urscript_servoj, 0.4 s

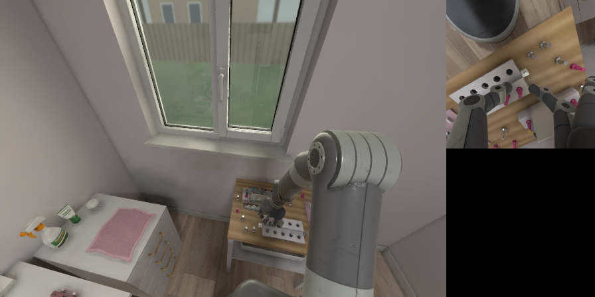R joints -14 29 -3 128 8 25 -75, 475 106 93, 3 7 -100, 38 92 8, 32, tips 0 -29 176, 30 123 158, 0 26 178, -30 124 157. Torso joints 769. Base. Camera 21 188 891, 74 28 -62, 35 -94 0
servoj([-0.2501, 0.5067, -0.0487, 2.2267, 0.1435, 0.4286, -1.3153])
rq_move(201)
set_thumb([0.000, -0.029, 0.176])
set_index([0.030, 0.123, 0.158])
set_middle([0.000, 0.026, 0.178])
set_ring([-0.030, 0.124, 0.157])
set_torso([0.769])
set_base([0.000, 0.000, 0.0000])

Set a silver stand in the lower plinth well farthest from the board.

servoj([-0.4345, 0.5234, -0.0707, 2.2832, 0.1725, 0.3515, -1.1097])
set_index([0.030, 0.125, 0.157])
set_ring([-0.030, 0.124, 0.158])
set_base([0.000, 0.000, 0.0003])
